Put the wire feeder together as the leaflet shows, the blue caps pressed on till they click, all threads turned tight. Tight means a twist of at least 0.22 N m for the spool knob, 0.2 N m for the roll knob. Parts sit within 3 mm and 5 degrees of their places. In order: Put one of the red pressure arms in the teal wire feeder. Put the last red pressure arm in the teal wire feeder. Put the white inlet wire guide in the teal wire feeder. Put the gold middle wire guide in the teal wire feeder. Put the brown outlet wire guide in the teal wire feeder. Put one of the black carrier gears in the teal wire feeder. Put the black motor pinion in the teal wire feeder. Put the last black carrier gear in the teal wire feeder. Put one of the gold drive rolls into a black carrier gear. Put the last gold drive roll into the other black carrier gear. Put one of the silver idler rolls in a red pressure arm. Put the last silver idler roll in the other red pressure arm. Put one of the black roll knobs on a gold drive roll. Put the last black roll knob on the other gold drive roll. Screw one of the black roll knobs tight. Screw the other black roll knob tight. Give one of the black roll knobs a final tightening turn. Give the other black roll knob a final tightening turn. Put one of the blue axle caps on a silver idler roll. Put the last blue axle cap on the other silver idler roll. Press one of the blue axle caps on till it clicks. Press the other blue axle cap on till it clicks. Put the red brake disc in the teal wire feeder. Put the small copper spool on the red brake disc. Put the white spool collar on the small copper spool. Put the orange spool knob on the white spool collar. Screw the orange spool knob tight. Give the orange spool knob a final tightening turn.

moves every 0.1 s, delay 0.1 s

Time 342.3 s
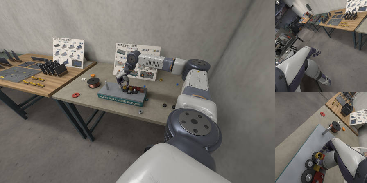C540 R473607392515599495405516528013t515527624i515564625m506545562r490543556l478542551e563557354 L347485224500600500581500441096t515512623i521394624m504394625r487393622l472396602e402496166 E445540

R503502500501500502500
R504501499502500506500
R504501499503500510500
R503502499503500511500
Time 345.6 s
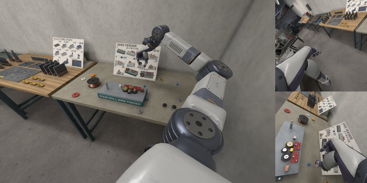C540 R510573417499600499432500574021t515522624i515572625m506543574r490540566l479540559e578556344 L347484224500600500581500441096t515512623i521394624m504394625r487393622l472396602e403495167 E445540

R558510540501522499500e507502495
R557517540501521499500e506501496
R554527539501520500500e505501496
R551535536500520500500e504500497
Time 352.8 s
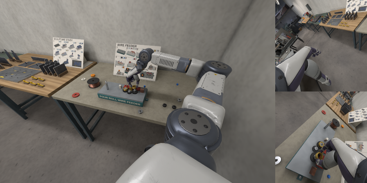C540 R490602388515599495405516528013t515527624i515565625m507545562r490543556l478542551e577556345 L347485224500600500581500441096t515512623i521394624m504394625r487393622l472396602e402496167 E445540

R500506500499500501500
R500507500
R500506500
R500506500
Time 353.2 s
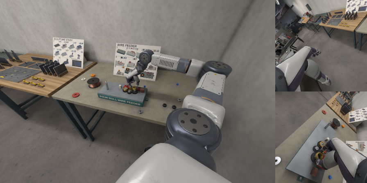C540 R490604388514599494405515528013t515527624i515565625m507545562r490543556l478542551e577556345 L347485224500600500581500441096t515512623i521394624m504394625r487393622l472396602e402496167 E445540

R500506500
R500506500
R500505500
R501504499500500501500
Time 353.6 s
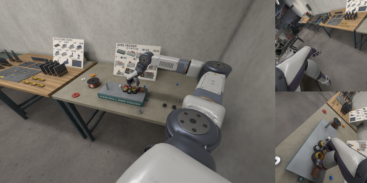C540 R490606388514599495405515528013t515527624i515565625m507545562r490543556l478542551e577556345 L347485224500600500581500441096t515512623i521394624m504394625r487393622l472396602e402496167 E445540

R503502499501500502500
R504501499502500506500
R503501499503500510500
R503502499503500511500
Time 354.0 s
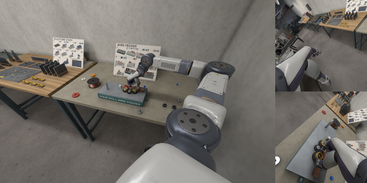C540 R491607387507600497404508528013t515527624i515565625m507545562r490543556l478542551e581555342 L347485224500600500581500441096t515512623i521394624m504394625r487393622l472396602e403496167 E446540

R502503499502500509500
R501504500
R500505500
R499505500
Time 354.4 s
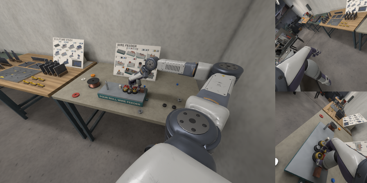C540 R491609387499600499404500528013t515527624i515565625m507545562r490543556l478542551e583555339 L347485224500600500581500441096t515512623i521394624m504394625r487393622l472396602e402496167 E445540

R499505500
R500503500
hold
hold
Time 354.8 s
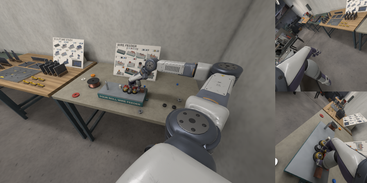C540 R491610387499600499404500529013t515527624i515565625m507545562r490543556l478542551e583555339 L347485224500600500581500441096t515512623i521394624m504394625r487393622l472396602e402496167 E445540

Rt501514496i502487496
Rt500501500i500499500
Rt500498500i500502500
Rt500496500i500504500
Rt500495500i500506500m500499502r500499502l500499501
Rm500498507r500499504l500498504
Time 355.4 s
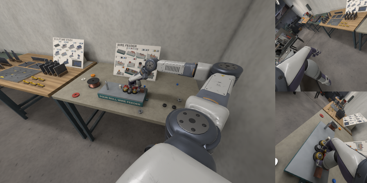C540 R491610387499600499404500529019t515523624i515569625m507545562r490542556l478542551e583555339 L347485224500600500581500441096t515512623i521394624m504394625r487393622l472396602e402496167 E445540

Rt500499500m500498507r501497505l501497504
Rm500499507r500499506l501499505
R501495500500499500500m500500505
R503483500500498500500i500499500r500501503l500500503
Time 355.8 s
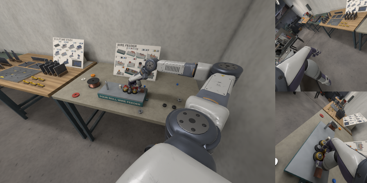C540 R491610387499600499404500528021t515521624i515573626m507543571r490540562l479539556e583555339 L347485224500600500581500441096t515512623i521394624m504394625r487393622l472396602e402496167 E445540

R514472499500496500500r500500502
R532466497501492500500m499501501r500500502l500500502
R550470494500489500500e525503473
R564481493500487500500r500500501l501500501
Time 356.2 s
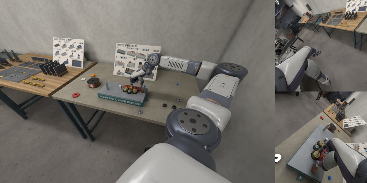C540 R499600386500600499402500521021t515522624i515572626m506543573r490540565l478539559e589555333 L347485224500600500581500441096t515512623i521394624m504394625r487393622l472396602e403496167 E446540

R570492492500485500500m500500501
R572501493500484500500
R571507492500483499500
R572512492500483499500
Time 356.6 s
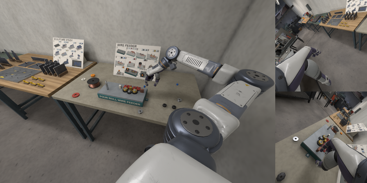C540 R525597383499600500400499502021t515522624i515572626m506543574r490540566l479539559e598556320 L347485224500600500581500441096t515512623i521394624m504394625r487393622l472396602e402496167 E445540

R572515492500483499500e511508478
R571519493499484499500
R566522493499486499500
R559525494500488499500
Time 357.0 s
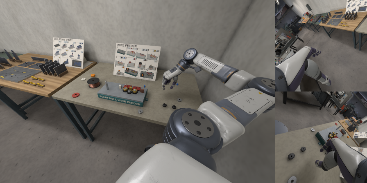C540 R553602380499600500402499480021t515522624i515572626m506543574r490540566l479539559e602559312 L347485224500600500581500441096t515512623i521394624m504394625r487393622l472396602e402496167 E445540

R547524495500491499500
R532521497500495499500
R518516498
R508512499500499500500
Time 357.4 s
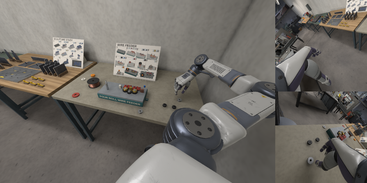C540 R568610378500600500405500470021t515522624i515572626m506543574r490540566l479539559e603560310 L347485224500600500581500441096t515512623i521394624m504394625r487393622l472396602e402496167 E445540

R504508500
hold
hold
hold
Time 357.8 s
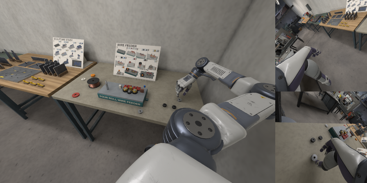C540 R571614378500600500405500469021t515522624i515572626m506543574r490540566l479539559e603561310 L347485224500600500581500441096t515512623i521394624m504394625r487393622l472396602e402496167 E445540

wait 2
R500510499500500499500t500498500i500502500
R500519499
R501524499
R501522500
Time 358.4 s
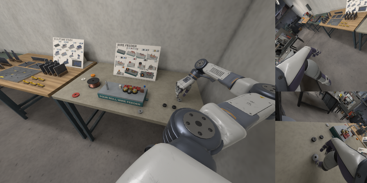C540 R571618378501600500405500469024t515520624i515574626m506543574r490540566l479539559e603562310 L347485224500600500581500441096t515512623i521394624m504394625r487393622l472396602e402496167 E445540

R500517500
R500511500
hold
hold
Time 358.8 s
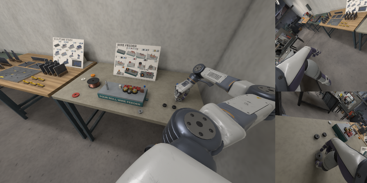C540 R571625378500600500405500469024t515520624i515574626m506544574r490540566l479539559e602563311 L347485224500600500581500441096t515512623i521394624m504394625r487393622l472396602e402496167 E445540

hold
hold
Rt500505500i500494500
hold
Rt500505500i500493500
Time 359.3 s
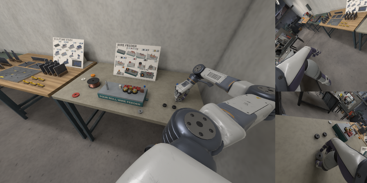C540 R571624378500600500405500469019t515523624i515570626m506543574r490540566l479539559e602563311 L347485224500600500581500441096t515512623i521394624m504394625r487393622l472396602e403496167 E445540

Rt500504500i500493500
Rt500504500i500493500
Rt500499500i500497499
Rt501508498i502490497m500500499r500500499l500500499
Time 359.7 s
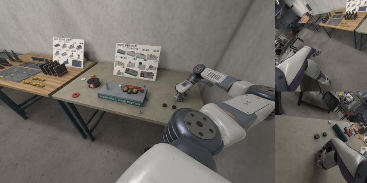C540 R571624378500600500405500469015t515525625i515567626m506543574r490540566l479539559e602563311 L347485224500600500581500441096t515512623i521394624m504394625r487393622l472396602e403496167 E445540

Rt502517495i503482494m500500497r500500497l500500497
Rt502524492i503478492
Rt502523493i503478492m500500497r500500497l501501497
R498494500500501500500m500500497r500500497
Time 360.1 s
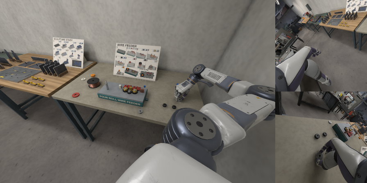C540 R571625378500600500405500469012t515527624i515565625m506544571r490540563l479539556e602563311 L347485224500600500581500441096t515512623i521394624m504394625r487393622l472396602e402496167 E445540

R495482501m500500497l501501498
R484470504500503500500m500500497r500500497l500500498
R466463508500506500500
R449464511500508500500i504478492m500500497r500501497l500500498
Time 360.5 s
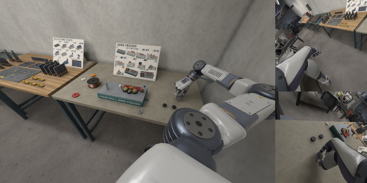C540 R565615379500600500404500473013t515527624i515565625m506544568r490540559l479540554e602561311 L347485224500600500581500441096t515512623i521394624m504394625r487393622l472396602e402496167 E445540

R438469514500509500500
R434475515500510500500m500500497r500501498l500501498
R431479516500512500500
R431483515500513501500m500501498r499501499
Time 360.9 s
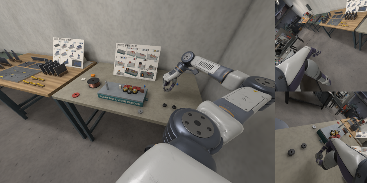C540 R540604385501600500401501487013t515527624i516565625m506544564r490541557l478541552e598558319 L347485224500600500581500441096t515512623i521394624m504394625r487393622l472396602e402496167 E446540

R430485515500512501500e479499530
R430488515500512501500
R429490516500512501500m500500499r500501499l500501499
R429494516500512500500
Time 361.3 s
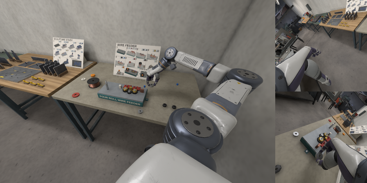C540 R513599391500600499400500503013t515527624i516565625m506545563r490542556l478541551e589557333 L347485224500600500581500441096t515512623i521394624m504394625r487393622l472396602e402496167 E445540

R430496516501511500500
R433499515501510500500
R439503514501508501500
R451506511500506501500
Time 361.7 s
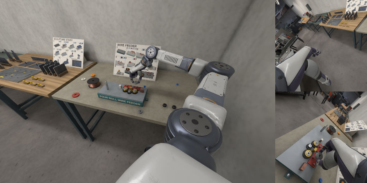C540 R487599397500600499401500516013t515527624i516565625m506545563r490543556l478542551e575556347 L347485224500600500581500441096t515512623i521394624m504394625r487393622l472396602e403496167 E445540

R466509508500504500500
R480509505
R490508503501501500500
R496506501
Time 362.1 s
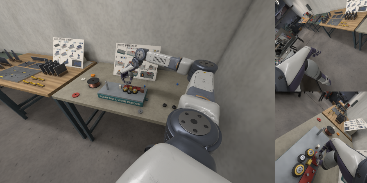C540 R477602400500600499402501520013t515527624i516565625m506545563r490543556l478542551e568557351 L347485224500600500581500441096t515512623i521394624m504394625r487393622l472396602e403496167 E445540

R499503500
hold
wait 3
R500501500500500501500
R500504500499500502500
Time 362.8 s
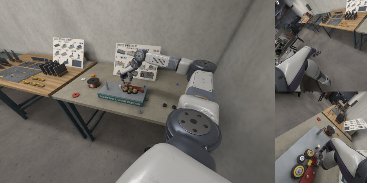C540 R476603400500600500402500520013t515527624i516565625m506545563r490543556l478542551e568557351 L347485224500600500581500441096t515512623i521394624m504394625r487393622l472396602e402496167 E445540

R500506501498500502500
R501506501
R500506500
R500506500
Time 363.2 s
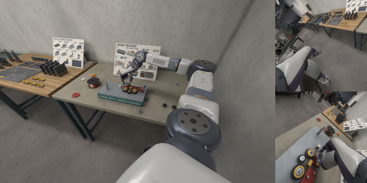C540 R476605400498600498402498520013t515527624i516565625m506545563r490543556l478542551e568557351 L347485224500600500581500441096t515512623i521394624m504394625r487393622l472396602e402496167 E445540

R500506500
R500506500
R500506500
R500506500
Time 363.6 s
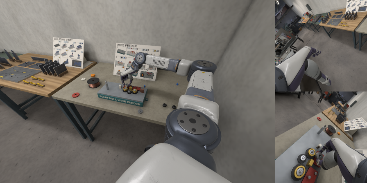C540 R476607400498600498402499520013t515527624i516565625m506545563r490543556l478542551e568557351 L347485224500600500581500441096t515512623i521394624m504394625r487393622l472396602e402496167 E445540

R500506500
R500506500t503523493
R500504500
R500502500
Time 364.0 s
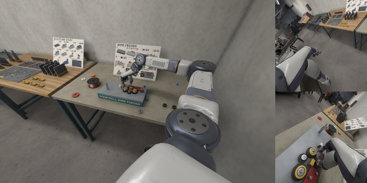C540 R476610400498600498402499520013t515527624i516565625m506545563r490543556l478542551e568558351 L347485224500600500581500441096t515512623i521394624m504394625r487393622l472396602e402496167 E445540

hold
hold
Rt501512497i501489497
Rt499500500i500499500
Rt500498500i500502500
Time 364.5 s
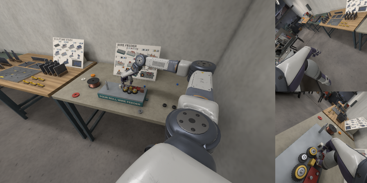C540 R476610400498600498402499520013t516527624i515566625m506545563r490543556l478542551e568558352 L347485224500600500581500441096t515512623i521394624m504394625r487393622l472396602e402496167 E445540

Rt500496500i500504500
Rt500495500i500505500m500499503r500499502l500499501
Ri500505500m500499506r500497503l501497503
Rt500496500i500503500m500500507r500498506l500499504
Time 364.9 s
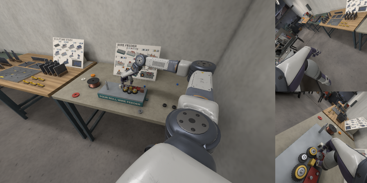C540 R476610400498600498402499520019t515523624i515570626m506544563r490542556l478542551e568558352 L347485224500600500581500441096t515512623i521394624m504394625r487393622l472396602e402496167 E445540

Ri500501500m500500506r500499504l501499503
R501494498500499500500t499500500m500500505r500500503l501499506
R502482495500497500500t500502500m500500504r500500502
R508474484500491500500r500500502
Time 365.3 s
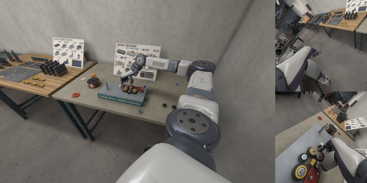C540 R477609400498600498402499519023t515520624i515573626m506544572r490540562l479539557e568557351 L347485224500600500581500441096t515512623i521394624m504394625r487393622l472396602e403496167 E445540

R517473466501485500500r500500502
R526480450501479500500r500500502
R531491440500474499500r500500502e532499476 Le500499500
R532502437500471499500r500500502
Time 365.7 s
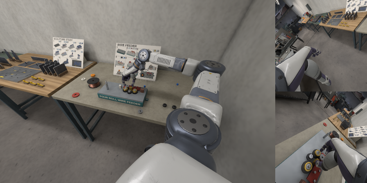C540 R484600386499600499400499498022t515522624i515573626m506544574r490540565l479539559e578556344 L347485224500600500581500441096t515512623i521394624m504394625r487393622l472396602e403495167 E446540

R532511436500470499500
R530518441500473499500
R526524448500477500500
R520525461499483500500
